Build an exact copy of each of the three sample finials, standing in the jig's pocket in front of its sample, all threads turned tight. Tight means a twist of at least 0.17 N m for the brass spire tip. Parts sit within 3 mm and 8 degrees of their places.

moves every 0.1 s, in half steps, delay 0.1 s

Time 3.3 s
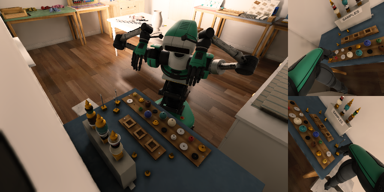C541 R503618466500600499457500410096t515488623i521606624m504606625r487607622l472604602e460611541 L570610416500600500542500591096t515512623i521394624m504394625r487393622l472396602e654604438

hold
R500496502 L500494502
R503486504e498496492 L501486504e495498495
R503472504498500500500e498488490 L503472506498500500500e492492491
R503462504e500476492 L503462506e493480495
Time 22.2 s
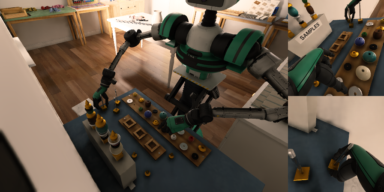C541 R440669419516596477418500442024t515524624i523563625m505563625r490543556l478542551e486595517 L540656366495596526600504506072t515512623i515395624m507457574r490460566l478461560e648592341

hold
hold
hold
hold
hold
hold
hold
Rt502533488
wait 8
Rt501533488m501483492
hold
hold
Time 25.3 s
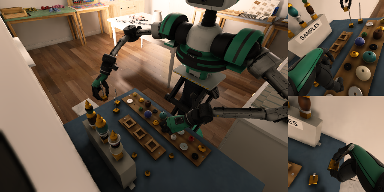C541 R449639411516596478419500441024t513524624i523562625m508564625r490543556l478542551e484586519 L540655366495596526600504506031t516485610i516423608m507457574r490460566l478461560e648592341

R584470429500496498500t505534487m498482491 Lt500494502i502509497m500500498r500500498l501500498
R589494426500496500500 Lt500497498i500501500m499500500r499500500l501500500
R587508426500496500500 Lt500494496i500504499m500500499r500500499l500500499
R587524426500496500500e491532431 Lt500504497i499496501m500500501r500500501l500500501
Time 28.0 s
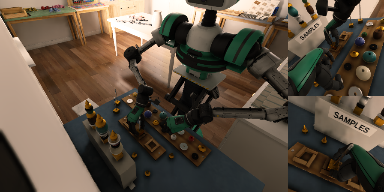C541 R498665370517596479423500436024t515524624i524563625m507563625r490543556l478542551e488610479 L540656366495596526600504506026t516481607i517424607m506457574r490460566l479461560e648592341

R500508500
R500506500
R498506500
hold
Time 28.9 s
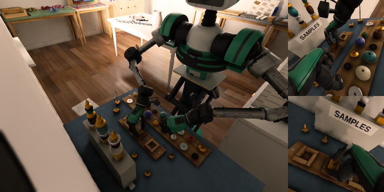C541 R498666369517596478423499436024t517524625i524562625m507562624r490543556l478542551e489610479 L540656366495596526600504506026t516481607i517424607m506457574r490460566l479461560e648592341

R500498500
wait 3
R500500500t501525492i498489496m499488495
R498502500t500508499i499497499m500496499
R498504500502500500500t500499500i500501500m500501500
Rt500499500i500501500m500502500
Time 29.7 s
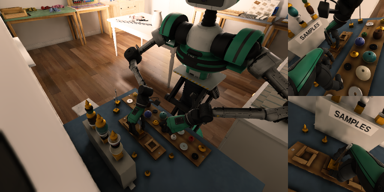C541 R498666369517596478423499436025t516522625i524563625m507562624r490543556l478542551e489610479 L540655366495596526600504506026t516481607i517424607m506457574r490460566l479461560e648592341

Rt500499499i500502500m500503500
Rt500499500i500503500m500504501
Rt500497499i500507500m500509501r500499502l500499501
Rt499495500i500510500m500515502r500498504l500499504
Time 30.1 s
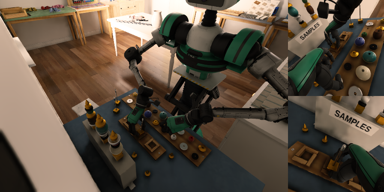C541 R498666369517596479424500436030t516519625i524566625m507563623r490543556l478542551e489610479 L540656366495596526600504506026t516481607i517424607m506457574r490460566l479461560e648592341

Rt499497500m500517502r501497505l500499503
Rt499500500i500505500m499515502r500499506l501499505
Rm499512502r500499503
Rt500502500m500500501r500500502l500500503
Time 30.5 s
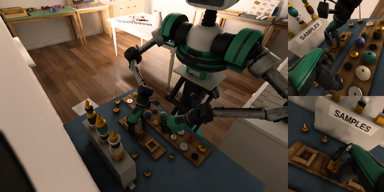C541 R498666370517596479423500436046t515516624i524575625m506580625r490541562l478540555e489610479 L540656366495596526600504506026t516481607i517424607m506457574r490460566l479461560e648592341

Rt500502500m500495500r500500502l500500502
Rm500493499r500500502
R500500500r500500502l501500501
Rt500502500m500498500r500500502l501500501
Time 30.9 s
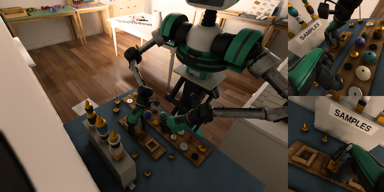C541 R498666370517596479423500436044t515517624i524575625m506576625r490540564l478540558e489610479 L540655366495596526600504506026t516481607i517424607m506457574r490460566l479461560e648592341

R500492500 L495504505
R500476500t500503500 L488510512
R500450500l500499501 L480520524
R500424500t500501500m500499500 L474526532
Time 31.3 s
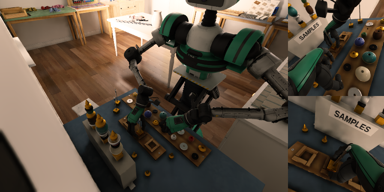C541 R498663370517596479423500436041t515519624i524575625m506575625r490540566l479540559e488609479 L539657368495596526600504506026t516481607i517424607m506457574r490460566l479461560e646595341

R498404500500498500500t500503500i500498500m500498500e480462500 L474526534
R500392502500492500500t500507499i500496500m500496499r500500498l500501498e476454501 L479520527
R503392514500488500500t499500500i500499500m500499500r500500501l501500500e476454511 L489512514
R506402529502484500500t500498500r500500501e478460525
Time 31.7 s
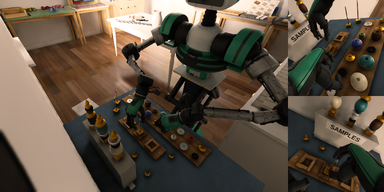C541 R498644370518596479425499433034t515523624i524573625m506573625r490540565l478539559e483601480 L534662374495596526600504506026t516481607i517424607m506457574r490460566l479461560e641600341

R508432551500482500500r500500501l500500501e481468549
R512470571500480500500t500498500 L500498502
R515514587502478500500
R516542593502476500500
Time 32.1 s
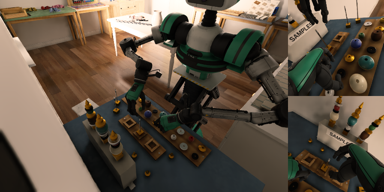C541 R500633381519596482434499425038t515520624i524574625m506573625r490540566l478539560e481596493 L534662374495596526600504506026t516481607i517424607m506457574r490460566l479461560e641601341

R516564593502476498500
R515574587500476498500
R515574575500478500500
R512566561500484500500
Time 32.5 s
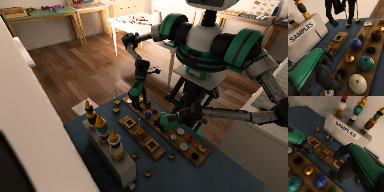C541 R503646399522596486448499415039t515520624i524574625m506573625r490540566l478539560e484596512 L534662374495596526600504506026t516481607i517424607m506457574r490460566l479461560e641601341

R509552545500488500500
R506536531
R503520518502496500500
hold
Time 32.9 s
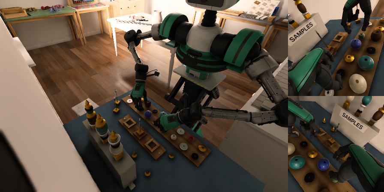C541 R505655408523597487454499411039t515520624i524574625m506573625r490540566l478539560e486595518 L534662374495596526600504506026t516481607i517424607m506457574r490460566l479461560e641601341

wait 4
L500500500
hold
hold
L502514502
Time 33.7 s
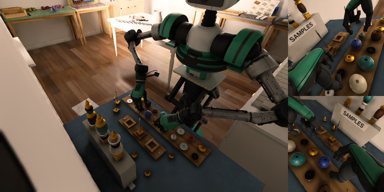C541 R505656408523597488454500411039t515520624i524574625m506573625r490540566l478539560e486595518 L534662374495596526600504506026t516481607i517424607m506457574r490460566l479461560e641601341

L505530503500500498500
L505548503
L502554502t500498500i500503500
L502546500i500502500
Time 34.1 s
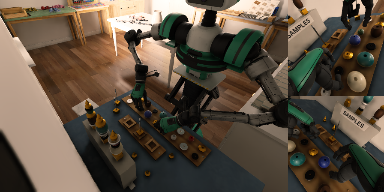C541 R505656408523597488454500411039t515520624i524574625m506573625r490540566l478539560e486595518 L534670374496597526600503506025t516481607i517425607m506457574r490460566l479461560e640604343

L500530500t500494498i500506498m500500498r500500498l500500498
L500514502t500500499i500501500m500499500r500499500l500500499
Lt500496499i501505499m500500499r500500499l500500499
Lt500493499i501508498m500500497r500500497l500500497
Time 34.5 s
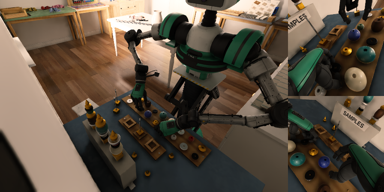C541 R505656408523597488454500411039t515520624i524574625m506573625r490540566l478539560e486595518 L534674374496597526600503506020t517477605i517429607m506456574r490460565l479461559e639605343

Lr500500497l501500497
R500500500 Lt501489498i501510497m500500497r500500497
Lt501488497i502510496m500500497r500500497l501499498
Lt501487497i502512496m500500497l501499498
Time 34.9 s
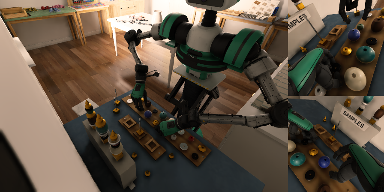C541 R505656408523597488454500411039t515520624i524574625m506573625r490540566l478539560e486595518 L535674374496597526600503506015t517475606i517432606m506456569r490460561l479461555e639605343

L500504500t501487495i502513495m500500497r500500497l500500498
Lt501486495m500500497r500499497l500500498
Lm500500497l500500498
L500504500
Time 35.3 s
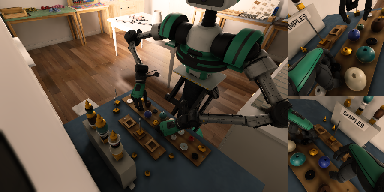C541 R505656408523597488454500411039t515520624i524574625m506573625r490540566l478539560e486595518 L535674374496597526600503506015t517474606i517433607m506456566r490459558l479460553e639605343

L500496500m500499498r499499498l500499499
L500482500
L493454497500494500500t501488495i502512495m500499498l500499499
L482424493500482500500t500493497i501508497r500499499l500499499
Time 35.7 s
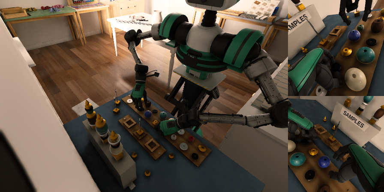C541 R505656408523597488454500411039t515520624i524574625m506573625r490540566l478539560e486595518 L534670374496597526600503507015t517474606i517433607m506455563r490458556l478459552e640604343

L465406486500472500500i501507498
L447404480500464500500t500492497i501508497r500498499
L430412473500460500500t500491496i502510496r500499500e444506493
L419422471500460500500t500490496i502511495e426510494
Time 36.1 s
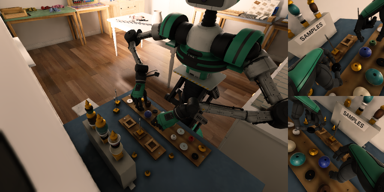C541 R505656408523597488454500411039t515520624i524574625m506573625r490540566l478539560e486595518 L524652370489597524595503530015t517474606i517432608m506455562r490457556l478458551e634604342

L417432469500462500500t500491497
L421446473500468500500t500490496
L436458476498476500500t500488495i502513494
L454472482498484500500t501487495i503514493
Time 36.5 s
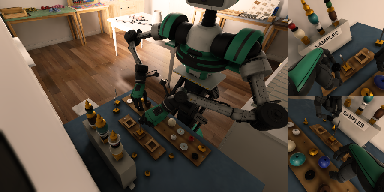C541 R505656408523597488454500411039t515520624i524574625m506573625r490540566l478539560e486595518 L508641364484596521586503551015t517474606i517432608m506455562r490457556l478458551e618606342

L471484489498490500500t500489495i502512494
L483492495t500493497i502508496
L493496497t499496498i501506497
L498498498
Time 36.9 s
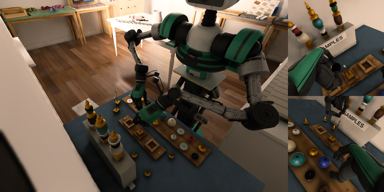C541 R505656408523597488454500411039t515520624i524574625m506573625r490540566l478539560e486595518 L504638363483597520584503555014t517473606i518433608m506455562r490457556l478458551e614606342

hold
Lt500496499
hold
L500500502
